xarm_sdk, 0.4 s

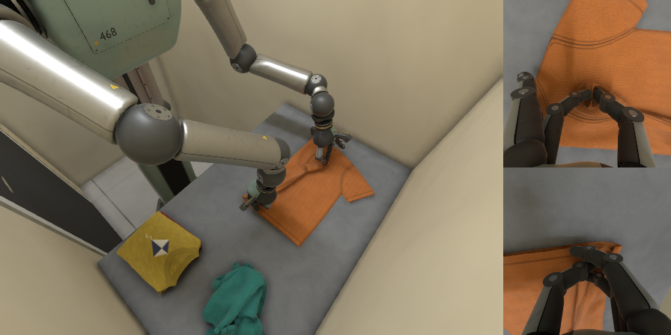R 452 54 31, -19 0 -98, -98 0 19, 0, tips 0 4 139, 23 -15 138, 0 16 150, -23 -3 140. L 532 368 40, 33 0 -94, 0 -100 0, 0, tips 0 17 145, 23 -86 142, 0 0 145, -23 -86 142. Base. Camera 692 -236 785, -39 42 -82, 75 66 -2
right.set_servo_cartesian([451.7, 54.2, 31.3, 169.0, 0.1, -89.9])
right.set_gripper_position(0)
right.move_thumb(0.0, 4.4, 139.0)
right.move_index(23.0, -14.7, 138.0)
right.move_middle(0.0, 16.1, 149.7)
right.move_ring(-23.0, -3.2, 140.0)
left.set_servo_cartesian([532.4, 367.7, 40.0, 180.0, -19.2, 0.1])
left.set_gripper_position(0)
left.move_thumb(0.0, 17.3, 144.6)
left.move_index(23.0, -86.1, 141.9)
left.move_middle(0.0, -0.4, 145.1)
left.move_ring(-23.0, -85.6, 142.2)
base.move(0.0, 0.0, 0.0)

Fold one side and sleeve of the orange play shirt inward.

right.set_servo_cartesian([445.7, 53.5, 38.7, 169.8, 0.0, -89.9])
right.move_thumb(0.0, 21.3, 126.2)
right.move_index(23.0, -14.6, 138.3)
right.move_middle(0.0, -13.6, 137.1)
right.move_ring(-23.0, -3.8, 139.7)
left.set_servo_cartesian([505.2, 367.1, 63.7, 179.9, -23.3, 0.1])
left.move_thumb(0.0, 12.9, 142.4)
left.move_index(23.0, -89.8, 139.2)
left.move_middle(0.0, 5.7, 142.0)
left.move_ring(-23.0, -89.6, 139.3)
base.move(-0.1, 0.0, 0.0)
